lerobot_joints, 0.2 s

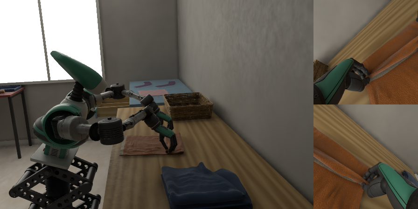R joints 117 44 -96 114 58 -79 79, 579 -104 809, -1 -1 -100, 100 -9 -1, 3, tips 17 42 122, 22 61 125, 3 61 125, -13 55 122, -28 56 109. L joints 116 52 -97 113 61 -69 63, 590 137 808, -1 1 -100, -100 9 1, 0, tips 17 -45 122, 22 -60 126, 4 -57 124, -12 -53 122, -28 -54 109. Torso joints 101. Base. Camera 459 -1514 1393, 5 97 -24, 100 -6 -4
{"right_j1.pos": 116.6, "right_j2.pos": 44.2, "right_j3.pos": -96.4, "right_j4.pos": 114.1, "right_j5.pos": 58.1, "right_j6.pos": -78.9, "right_j7.pos": 79.1, "right_grip.pos": 3, "right_thumb_x.pos": 16.5, "right_thumb_y.pos": 42.3, "right_thumb_z.pos": 121.9, "right_index_x.pos": 21.9, "right_index_y.pos": 60.6, "right_index_z.pos": 125.2, "right_middle_x.pos": 3.2, "right_middle_y.pos": 60.6, "right_middle_z.pos": 125.4, "right_ring_x.pos": -12.7, "right_ring_y.pos": 54.7, "right_ring_z.pos": 121.8, "right_little_x.pos": -27.6, "right_little_y.pos": 55.9, "right_little_z.pos": 109.0, "left_j1.pos": 116.4, "left_j2.pos": 51.9, "left_j3.pos": -96.5, "left_j4.pos": 113.5, "left_j5.pos": 61.5, "left_j6.pos": -68.8, "left_j7.pos": 62.9, "left_grip.pos": 0, "left_thumb_x.pos": 17.2, "left_thumb_y.pos": -45.0, "left_thumb_z.pos": 122.0, "left_index_x.pos": 22.5, "left_index_y.pos": -60.0, "left_index_z.pos": 125.6, "left_middle_x.pos": 3.8, "left_middle_y.pos": -56.7, "left_middle_z.pos": 124.3, "left_ring_x.pos": -12.3, "left_ring_y.pos": -52.5, "left_ring_z.pos": 121.6, "left_little_x.pos": -27.9, "left_little_y.pos": -54.3, "left_little_z.pos": 109.2, "t1.pos": 100.9, "forward.pos": 0.0, "left.pos": 0.0, "turn_left.pos": 0.0}

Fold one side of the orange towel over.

{"right_j1.pos": 116.4, "right_j2.pos": 44.2, "right_j3.pos": -96.5, "right_j4.pos": 114.2, "right_j5.pos": 58.0, "right_j6.pos": -78.8, "right_j7.pos": 79.1, "right_grip.pos": 0, "right_thumb_x.pos": 18.7, "right_thumb_y.pos": 66.6, "right_thumb_z.pos": 109.6, "right_index_x.pos": 20.3, "right_index_y.pos": 42.8, "right_index_z.pos": 118.2, "right_middle_x.pos": 4.2, "right_middle_y.pos": 49.6, "right_middle_z.pos": 121.4, "right_ring_x.pos": -12.7, "right_ring_y.pos": 54.5, "right_ring_z.pos": 121.8, "right_little_x.pos": -27.6, "right_little_y.pos": 55.8, "right_little_z.pos": 109.0, "left_j1.pos": 116.2, "left_j2.pos": 51.9, "left_j3.pos": -96.7, "left_j4.pos": 113.5, "left_j5.pos": 61.3, "left_j6.pos": -68.6, "left_j7.pos": 63.0, "left_grip.pos": 0, "left_thumb_x.pos": 18.7, "left_thumb_y.pos": -69.7, "left_thumb_z.pos": 108.8, "left_index_x.pos": 20.1, "left_index_y.pos": -40.1, "left_index_z.pos": 117.5, "left_middle_x.pos": 4.4, "left_middle_y.pos": -49.2, "left_middle_z.pos": 120.7, "left_ring_x.pos": -12.4, "left_ring_y.pos": -52.5, "left_ring_z.pos": 121.6, "left_little_x.pos": -28.0, "left_little_y.pos": -54.3, "left_little_z.pos": 109.2, "t1.pos": 100.8, "forward.pos": -0.1, "left.pos": 0.1, "turn_left.pos": 0.0}
